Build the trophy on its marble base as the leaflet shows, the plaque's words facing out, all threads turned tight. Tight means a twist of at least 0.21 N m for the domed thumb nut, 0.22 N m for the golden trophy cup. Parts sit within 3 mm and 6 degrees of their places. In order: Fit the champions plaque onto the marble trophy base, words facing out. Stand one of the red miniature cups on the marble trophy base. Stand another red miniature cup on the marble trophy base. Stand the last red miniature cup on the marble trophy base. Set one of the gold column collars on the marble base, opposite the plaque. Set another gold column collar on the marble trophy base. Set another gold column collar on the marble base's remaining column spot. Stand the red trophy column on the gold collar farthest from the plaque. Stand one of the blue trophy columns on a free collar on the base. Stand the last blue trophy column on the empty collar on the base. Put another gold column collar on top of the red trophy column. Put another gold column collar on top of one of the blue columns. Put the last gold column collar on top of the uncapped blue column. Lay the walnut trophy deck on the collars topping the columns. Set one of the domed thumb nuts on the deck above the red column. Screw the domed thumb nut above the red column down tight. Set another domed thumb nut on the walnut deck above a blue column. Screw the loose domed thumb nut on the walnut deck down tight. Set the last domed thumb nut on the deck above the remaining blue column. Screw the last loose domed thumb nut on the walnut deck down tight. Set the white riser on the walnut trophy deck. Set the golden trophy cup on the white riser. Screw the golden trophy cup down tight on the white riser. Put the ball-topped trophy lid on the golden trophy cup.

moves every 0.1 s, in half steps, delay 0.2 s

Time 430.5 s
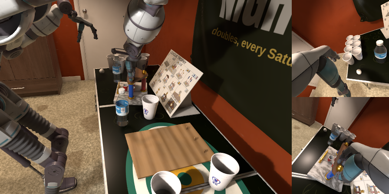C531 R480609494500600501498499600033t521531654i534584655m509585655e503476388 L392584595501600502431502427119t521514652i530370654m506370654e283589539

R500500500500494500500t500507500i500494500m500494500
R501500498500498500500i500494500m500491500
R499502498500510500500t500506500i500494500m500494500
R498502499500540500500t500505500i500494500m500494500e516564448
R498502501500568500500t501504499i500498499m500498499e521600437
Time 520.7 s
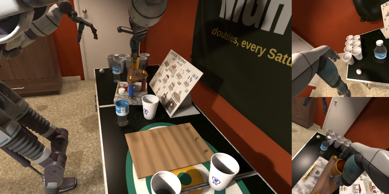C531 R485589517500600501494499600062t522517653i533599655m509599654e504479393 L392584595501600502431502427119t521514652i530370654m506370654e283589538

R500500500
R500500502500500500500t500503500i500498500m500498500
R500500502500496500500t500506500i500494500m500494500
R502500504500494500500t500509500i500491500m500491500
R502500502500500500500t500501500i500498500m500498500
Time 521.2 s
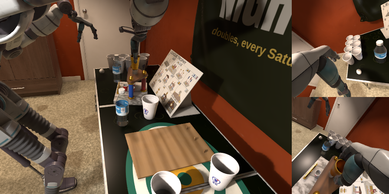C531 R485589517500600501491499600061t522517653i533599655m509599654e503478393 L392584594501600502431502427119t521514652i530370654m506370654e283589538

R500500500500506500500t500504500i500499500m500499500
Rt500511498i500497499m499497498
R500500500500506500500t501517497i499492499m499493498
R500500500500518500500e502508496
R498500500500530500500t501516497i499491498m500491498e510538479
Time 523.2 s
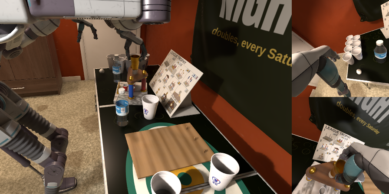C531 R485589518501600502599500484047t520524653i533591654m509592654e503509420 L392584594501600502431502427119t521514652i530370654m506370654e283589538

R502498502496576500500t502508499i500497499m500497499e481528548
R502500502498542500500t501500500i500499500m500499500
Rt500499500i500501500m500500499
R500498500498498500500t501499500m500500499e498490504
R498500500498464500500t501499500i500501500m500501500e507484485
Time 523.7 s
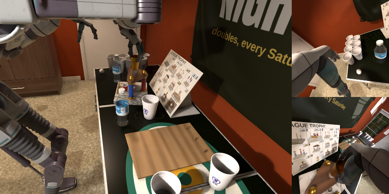C531 R485589518501600500565499424048t519524653i534592654m509593654e497513435 L392584595501600502431502427119t521514652i530370654m506370654e283589538

R498500500500422500500t500499500i500502500m500501500
R498500498500394500500t500494500i500506500m500505500e525448433
R498498496500384500500t501495500m501506500
R498498496500384502500
R498500496500384502500m500501501
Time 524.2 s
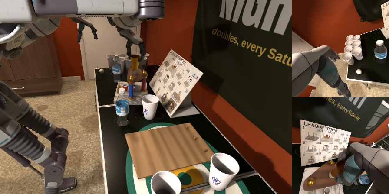C531 R485589519502600500592498460053t520521653i534594655m508595654e500507428 L392584595501600502431502427119t521514652i530370654m506370654e283589538

R500500496502384502500t501500500e523474377
R502498496502384502500e517472376
R501498494502388502500e509474391
R502498496502398502500
R500500498502410504500e498460442
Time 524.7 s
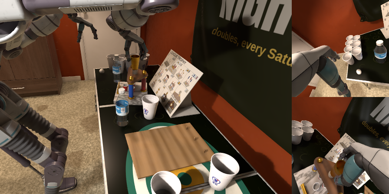C531 R485590518502600499581499559061t521517653i534599654m509599655e506497402 L392584595501600502431502428119t521514652i530370654m506370654e283589538

R502498500502430504500
R502498502502448502500
R502500500502458502500
R502500500500460502500e491454511
R502500500500462502500
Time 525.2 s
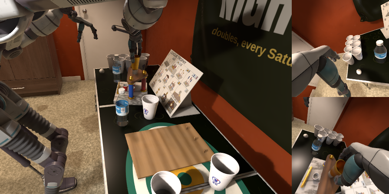C531 R485589518501600501520499598061t521517653i534599654m509599655e505488390 L392584595501600502431502427119t521514652i530370654m506370654e283589538

R502498502500468502500e492468517
hold
hold
R498504498500500502500
hold
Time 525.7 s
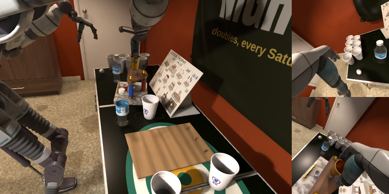C531 R485589518500600501491499600061t521517653i534599654m509599655e503479393 L392584595501600502431502427119t521514652i530370654m506370654e283589538

hold
R500500500500496500500t500503500i500497500m500497500
R498500498500494500500t500507500i500493500m500493500
R498500498500498500500t500510500i500490500m500490500e498496504
R500500498500504500500t500501500i500499500m500499500e496486504
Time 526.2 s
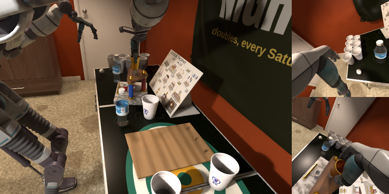C531 R485589518500600501490498599060t521518653i534598654m509599655e504480393 L392584595501600502431502427119t521514652i530370654m506370654e283589538

R500500500t501505500i500498500m500498499e497488506
R500500500500506500500t501512498i499495499m500495498e498494502
R500502498500516500500t502517498i499492499m500492498e502506496
R500500498500530500500t501515497e508530481
R498500500500538500500t501517497i499490499m500490498e513556474
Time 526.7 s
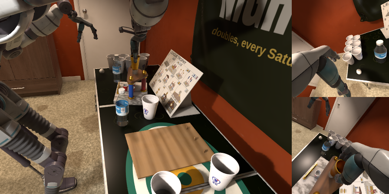C531 R484589518500600501492499600049t521524653i534593655m509593654e503478393 L392584595501600502431502427119t521514652i530370654m506370654e283589538

R498500500500540500500e515576472
R500500500500540500500e514586476
R500500500500544500500i499491498e510584485
R498500500500560498500
R498500500500578498500
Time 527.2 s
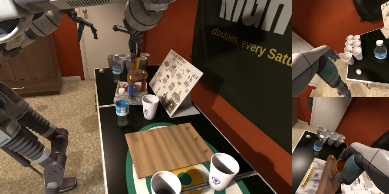C531 R484589518500600501523499597047t521525653i534592655m509593655e506493388 L392584595501600502431502427119t521514652i530370654m506370654e283589538

R498500502500594498500e501538564
R500500502500606500500e496528593
R500500502498614498500
R500500502498616498500e481532625
R500500502496616498500e475520623
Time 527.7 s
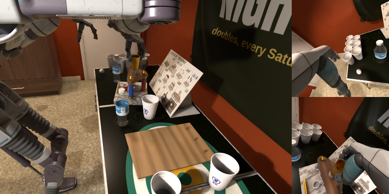C531 R484589518500600502582499557047t521525653i534592654m509592655e507506398 L392584595501600502431502427119t521514652i530370654m506370654e283589538

R500502502496616498500e468494622
R500500502496616498500e465488612
R500500502496616500500e467512592
R500500500496592500500t500509499i499496500m500496499e475520565
R500500500496552500500t501500500i500499500m500499500
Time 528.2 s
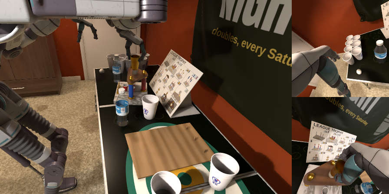C531 R485589518501600501590499457047t521524653i534591654m509592654e501510427 L392584595501600502431502427119t521514652i530370654m506370654e283589538

Rt500499500i500501500m500501500e494496517
R498500498500500500500
R498500500500468500500t501500500i500501500m500501500e507490485
R500500500500426500500t500499500i500501500m500501500
R500500498500396500500t500495500i500505500m500505500e522448441
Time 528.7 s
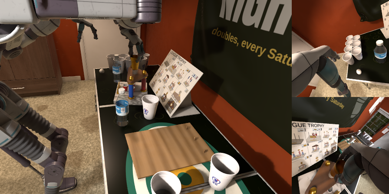C531 R485589518501600499564499423050t521522653i534593655m509593655e497512435 L392584595501600502431502427119t521514652i530370654m506370654e283589538

R498498496500386500500i500506500m500506500
R498498496500384500500t500496500i500504500m500504500
R498498496502384500500
R500500496502384502500
R500498496502384502500e517474378
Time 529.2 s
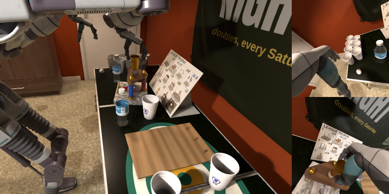C531 R484589518502600499600498499060t521518653i534598655m509599655e503502420 L392584595501600502431502427119t521514652i530370654m506370654e283589538

R502500496502388502500
R502498498502398502500e503470413
R502500498502408504500e498458438
R502496500502428504500
R502498502502448504500
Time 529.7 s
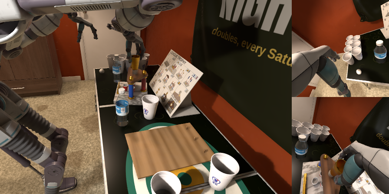C531 R484590517502600499554499584061t521517653i534598655m509599655e506495394 L392584594501600502431502427119t521514652i530370654m506370654e283589538

R502500502502458504500
R502498500502460504500e489452513
R502500500500462502500
R502498502500468500500
R502500502500482502500e497488508
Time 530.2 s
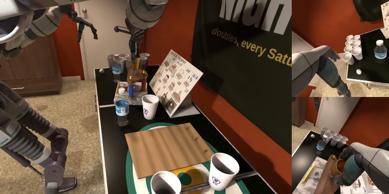C531 R484590517500600501506499600061t521517653i534598655m509599655e505483391 L392584595501600502431502427119t521514652i530370654m506370654e283589538

R502500500500494502500
hold
hold
R500498500500496500500t500504500i499497500m500497500
R500500500500494500500t500506500i499494500m500493500
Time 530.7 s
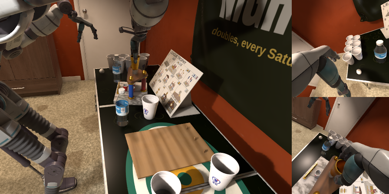C531 R485589517500600501491499600061t521517653i534598655m509599655e503479393 L392584595501600502431502427119t521514652i530370654m506370654e283589538

R502500500500498500500t500506500i500491500m500490500
R500500500500504500500t500505500i500495500m500495500e496486504
R500500500500506500500t500504500i500501500m500500499e495482509
R500500498500506500500t500499500i500499500m500498499e498494502
R500502498500516500500t501506499i499495499m500495498e502506496
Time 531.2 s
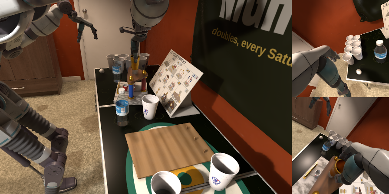C531 R485589518500600501490499599049t521523653i534593655m509593655e503479393 L392584595501600502431502427119t521514652i530370654m506370654e283589538

R498500498500528500500t501512498i499491499m500491498e508528481
R498498500500536500500t501517497i499490499m500489498e513552472
R500500500500540500500e517576468
R500498498500540500500t502517497i499491498m500489498e515582470
R500500498500542500500i499491498e512582479
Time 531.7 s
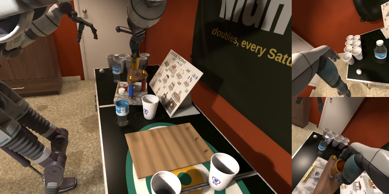C531 R484590518500600501508499600046t521525653i534591655m509592654e505483391 L392584595501600502431502427119t521514652i530370654m506370654e283589538

R500500500500560498500
R500500500500578498500
R498500500500592498500e500538560
R498500500500604500500e495528589
R498500502500614498500
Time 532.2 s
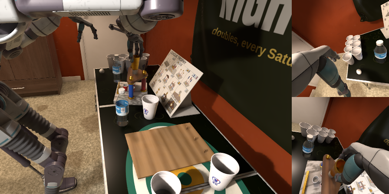C531 R485590518500600501554499584046t522525653i534591655m509592655e507502390 L392584595501600502431502427119t521514652i530370654m506370654e283589538

R500500502498616498500e483534622
R500500502496616498500e475520625
R500500502496616498500e469498624
R500500502496618498500e466486614
R500500502498618498500e468512594
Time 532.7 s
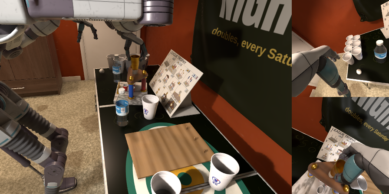C531 R485590518500600501600500501046t522524653i534590654m509591655e504511415 L392584595501600502431502427119t521514652i530370654m506370654e283589538

R500498502498598498500t500510499i499496500m500495499e475526565
R500498500498556500500t500501500i500499500m500499500
R500500500498520500500t501499500i500501500m500501500e493498515
R500500500498500500500t501499500
R498500500498474500500t501500500i500501500m500501500e505492489
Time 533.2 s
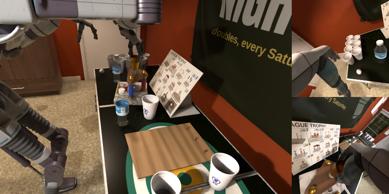C531 R485590518501600500565499424047t521524653i534591655m509592655e498513434 L392584595501600502431502427119t521514652i530370654m506370654e283589538

R498500500500432500500t501499500i500501500m500501500
R500500500500398500500t500496500i500504500m500504500
R500496498500386500500t500494500i499507500m500507500e524440425
R498498496502384500500t500496500i499506500m500506499e528458403
R498498496502384500500m500503500
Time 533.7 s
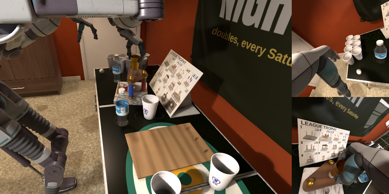C531 R485590519501600499590498457052t522521653i534593655m509594655e500508429 L392584595501600502431502427119t521514652i530370654m506370654e283589538

R499502494502384502500e524474379
R502498496502384502500m500499500e517468378
R502498496502388502500e510472388
R502498498502398504500
R500498498502408504500e499464434
